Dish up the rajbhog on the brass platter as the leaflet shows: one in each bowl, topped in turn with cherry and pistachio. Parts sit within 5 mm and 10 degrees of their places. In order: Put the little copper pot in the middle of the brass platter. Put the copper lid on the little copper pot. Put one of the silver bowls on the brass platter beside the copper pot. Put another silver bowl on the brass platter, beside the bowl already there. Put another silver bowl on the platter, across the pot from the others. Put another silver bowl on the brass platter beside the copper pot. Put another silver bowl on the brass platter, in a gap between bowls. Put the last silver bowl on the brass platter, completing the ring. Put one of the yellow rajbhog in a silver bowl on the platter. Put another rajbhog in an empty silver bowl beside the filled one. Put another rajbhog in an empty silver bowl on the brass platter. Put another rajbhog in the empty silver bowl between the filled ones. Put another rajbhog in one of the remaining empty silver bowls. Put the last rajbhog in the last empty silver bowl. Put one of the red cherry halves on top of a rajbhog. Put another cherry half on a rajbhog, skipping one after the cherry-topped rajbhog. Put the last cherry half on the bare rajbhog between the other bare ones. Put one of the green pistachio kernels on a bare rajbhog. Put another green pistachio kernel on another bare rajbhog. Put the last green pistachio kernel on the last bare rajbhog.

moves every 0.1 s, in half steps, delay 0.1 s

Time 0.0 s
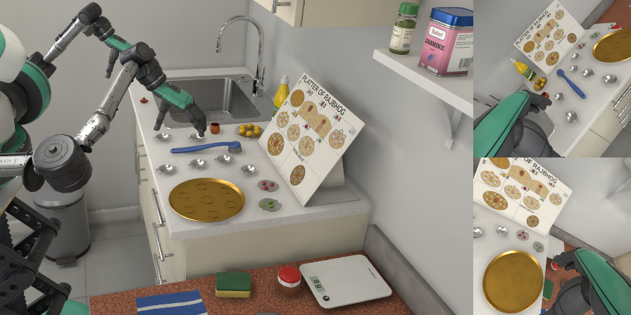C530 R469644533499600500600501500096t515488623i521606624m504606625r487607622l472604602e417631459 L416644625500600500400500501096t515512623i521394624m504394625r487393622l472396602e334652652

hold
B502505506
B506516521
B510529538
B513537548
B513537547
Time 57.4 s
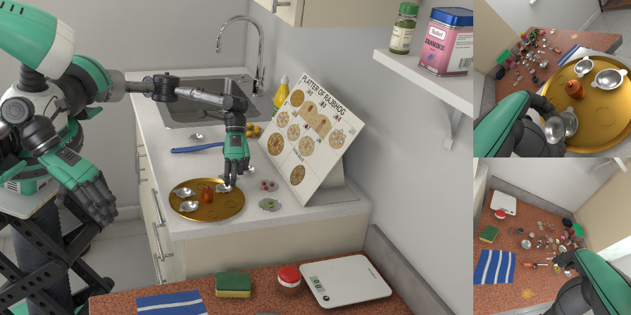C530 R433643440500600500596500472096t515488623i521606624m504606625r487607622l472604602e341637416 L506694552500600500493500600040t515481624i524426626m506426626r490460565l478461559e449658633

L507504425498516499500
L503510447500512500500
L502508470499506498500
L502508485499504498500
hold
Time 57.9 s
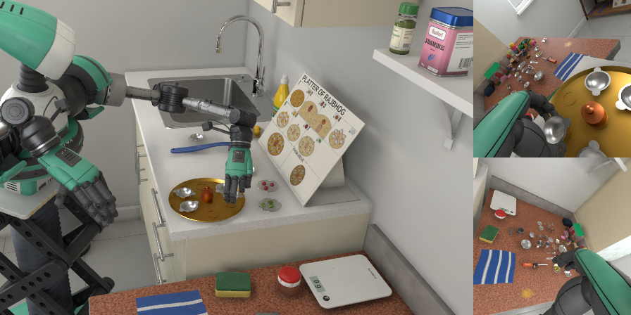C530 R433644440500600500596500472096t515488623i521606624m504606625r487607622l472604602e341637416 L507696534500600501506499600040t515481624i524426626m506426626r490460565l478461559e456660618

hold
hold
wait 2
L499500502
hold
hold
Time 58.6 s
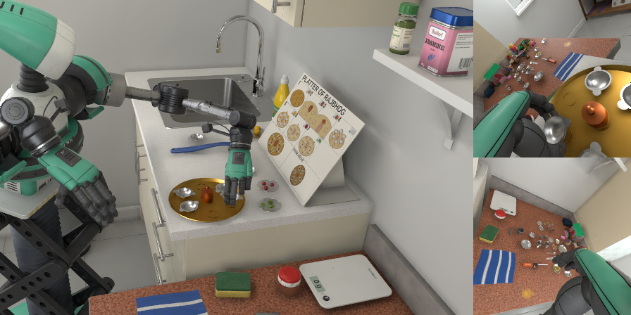C530 R433644440500600500596500472096t515488623i521606624m504606625r487607622l472604602e341637416 L507697534500600500507500600040t515481624i524426626m506426626r490460565l478461559e456660618

hold
L500502500500502500500
L502508501500504500500
L500514500
L500516500
L500512500
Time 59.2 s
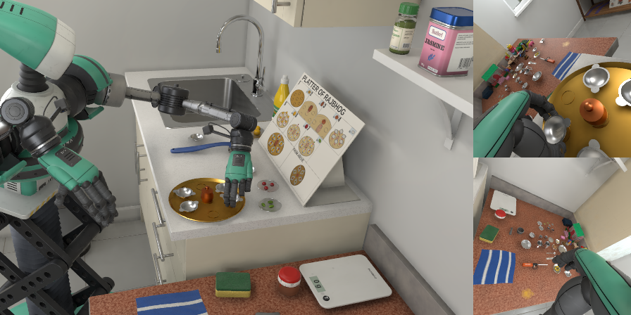C530 R433644440500600500596500472096t515488623i521606624m504606625r487607622l472604602e341637416 L507699534500600500509500600040t515481624i524426626m506426626r490460565l478461559e456661617

L500508500
hold
hold
hold
L500502500
L501506502t501500500
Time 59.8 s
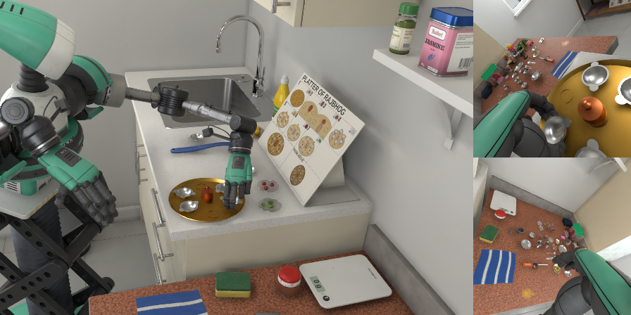C530 R433643440500600500596500472096t515488623i521606624m504606625r487607622l472604602e341637416 L508700534500600500509500600040t515481624i524426626m506426626r490460565l478461559e456661617

Lt500501500i500499500m500499500
L500498500t500502500i500498500m500498500
L500484500t500503500i500497500m500497500
L498472501500498500500t500504500i500496500m500496500
L496458507500496500500t500509500i500491500m500491500r500500501
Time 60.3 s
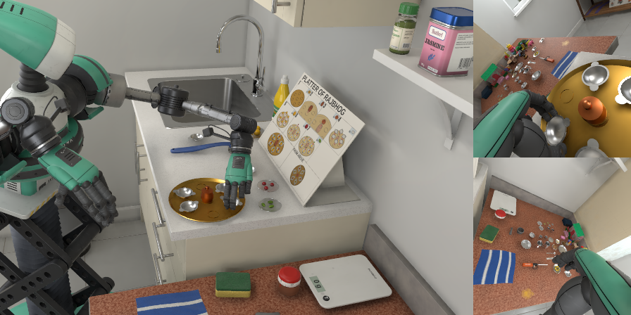C530 R433644440500600500596500472096t515488623i521606624m504606625r487607622l472604602e341637416 L508699534500600500509500600045t516483624i524423626m506423626r490460565l478461559e456661617

L493450519500494500500m500492500l500500501
L486456546500492500500
L477474571501492502500
L472488594499490502500l501500500e457486586
L469496601499490502500
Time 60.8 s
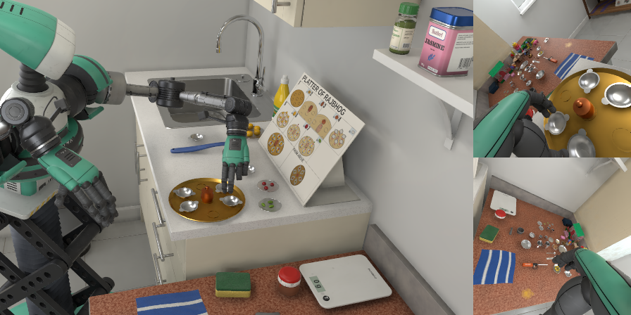C530 R433644440500600500596500472096t515488623i521606624m504606625r487607622l472604602e341637416 L504690545500600500503500600062t516492624i524415626m506415626r490460566l478461560e453658626

L467500606501488502500
L466500604500488500500
L467500606500490500500
L467500606501490502500
L467502606501490502500
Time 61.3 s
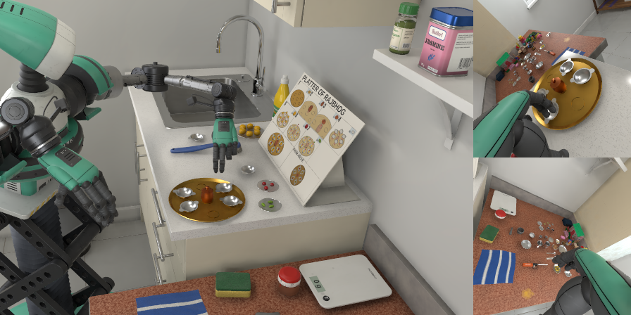C530 R433643440500600500596500472096t515488623i521606624m504606625r487607622l472604602e341637416 L496690572501600500493500600062t516492624i524415626m506415626r490460566l479461559e437653648

L469502605499488502500
L467502606499488502500
L467500606501488502500
L466500604501490502500
L468500603501490502500e425454520
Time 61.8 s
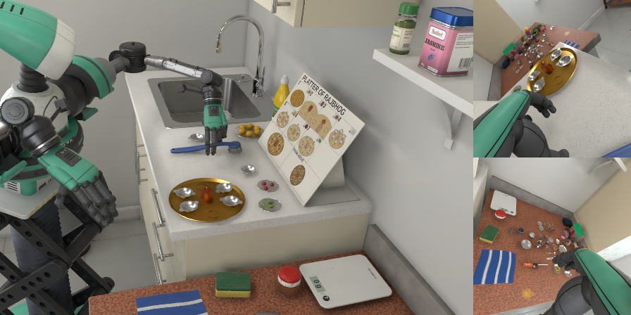C530 R433643440500600500596500472096t515488623i521606624m504606625r487607622l472604602e341637416 L487690599500600500482500598062t516492624i524415626m506415626r490460566l479461559e415640662

L468500603501490502500e429458513
L468500603500488500500e431462508
L466506602501488502500
L470506596500490500500
L476520574501492502500
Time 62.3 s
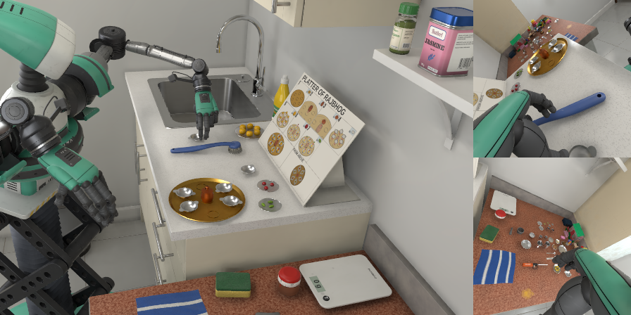C530 R433643440500600500596500472096t515488623i521606624m504606625r487607622l472604602e341637416 L479690625500600500472500596062t516492624i524415626m506415626r490460566l479461559e397629665

L485532548501494502500
L492532523501496502500
L498524509
hold
hold
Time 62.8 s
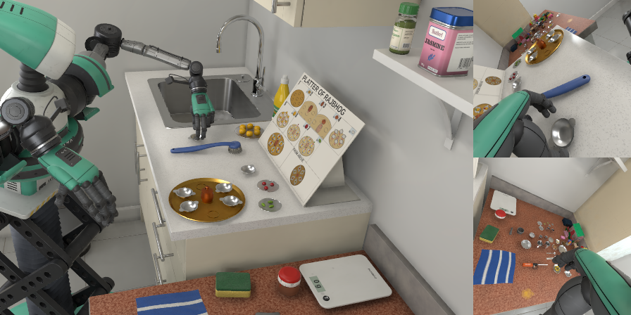C530 R433644440500600500596500472096t515488623i521606624m504606625r487607622l472604602e341637416 L476697634500600500469500595062t516492624i524415626m506415626r490460566l479461559e392627665

hold
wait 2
L498514501t499493501i500505500m500506500
L494524502500498500500t499488501i500511500m500511500
L496524501t500489500i500511500m500511500
L499514502t500499500i500500499m500501500
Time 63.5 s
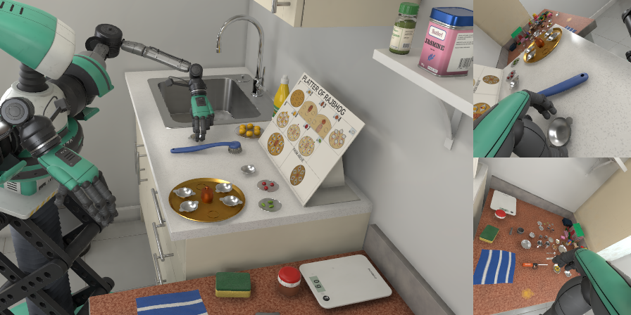C530 R433644440500600500596500472096t515488623i521606624m504606625r487607622l472604602e341637416 L476700634500600500468500595046t515484625i524423626m506423626r490460566l479461559e393627665

Lt500500499i500498499m500500499r500500499l500500499
L500502500t500498500i500499500m500501499
Li500502501
Lm500502500r500500501l500500501
Lm500501500
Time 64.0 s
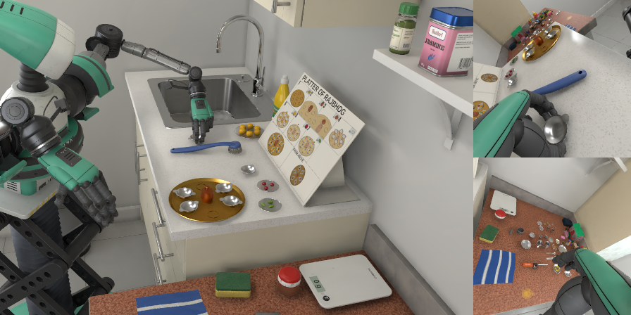C530 R433643440500600500596500472096t515488623i521606624m504606625r487607622l472604602e341637416 L476701635500600500468500595043t515482625i524423625m506424625r490460565l479461559e393628665

L500498500
L500492500t500497500m500501500r500500499l500500499
L500482500500498500500
L501464496500492500500m500502500
L502448487500486500500i500501499
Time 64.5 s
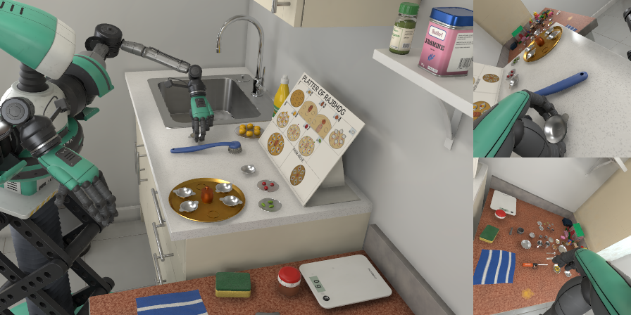C530 R433643440500600500596500472096t515488623i521606624m504606625r487607622l472604602e341637416 L476698634500600500466500594041t515481625i524424626m506425625r490460565l478461559e392627665

L507436460500476500500
L512438434500470500500
L514456408500466500500t500498499
L518478392500466500500
L520492386500466500500
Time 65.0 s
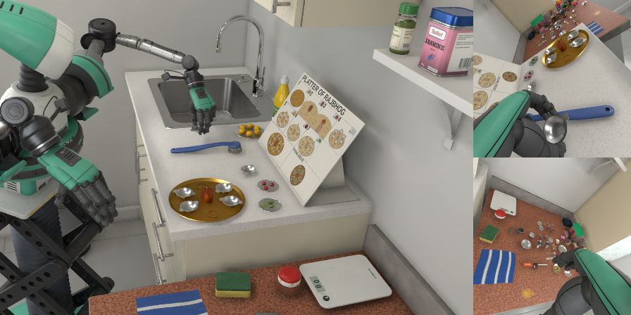C530 R433643440500600500596500472096t515488623i521606624m504606625r487607622l472604602e341637416 L478686619499600500445500584041t515481625i524424625m506425626r490460565l478461558e389623664

L520498386499464498500e547480490
L520500386499464498500
L520500384499466498500
L519498394499470498500
L516500408499472498500
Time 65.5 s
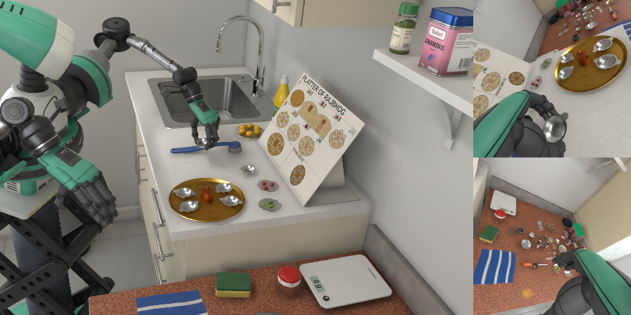C530 R433643440500600500596500472096t515488623i521606624m504606625r487607622l472604602e342637416 L483685590499600501423499564039t515480624i524425625m506426625r490460565l478461558e403620662

L516500420499474498500
L516498433499476498500
L515498439499478498500
L511498438499480498500
L510498428500480500500e576588425
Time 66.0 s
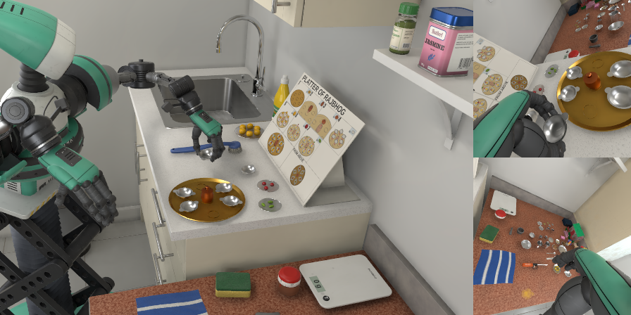C530 R433643441500600500596500472096t515488623i521606624m504606625r487607622l472604602e342637416 L487685570500600499411500545039t515480624i524425625m506426625r490460565l478461558e427660654

L515498410502474499500
L520498390502470499500
L519498382502466499500
L517500380502466499500
L517504382501466498500
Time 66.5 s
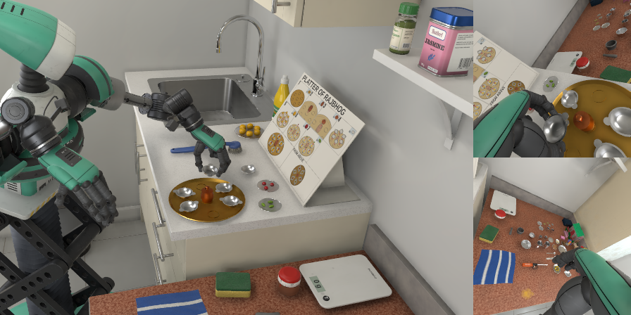C530 R433643440500600500596500472096t515488623i521606624m504606625r487607622l472604602e342637416 L491685547499600500403499523039t515480624i524425625m506426625r490460565l478461558e445673630

L517516389499466498500
L515538404499466498500
L512556428500470500500
L506560458500478500500
L503552482499484498500
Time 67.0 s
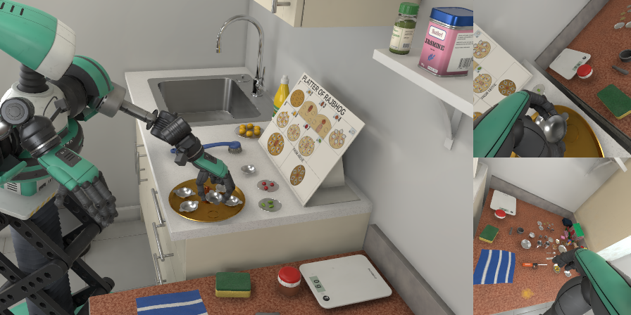C530 R433644440500600500596500472096t515488623i521606624m504606625r487607622l472604602e342637416 L495695522499600500400499493039t515480624i524425625m506426625r490460565l478461558e453678597

L501536496499490498500
L498520501
hold
L500502500
hold
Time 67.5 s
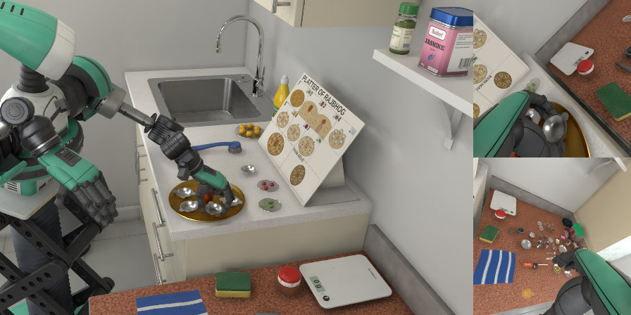C530 R433643440500600500596500472096t515488623i521606624m504606625r487607622l472604602e342637416 L495700521500600500401500488039t515480624i524425625m506426625r490460565l478461558e452680597

hold
L499502504500508500500e500494515
L500504508500516500500
L500502508500514500500
hold
hold
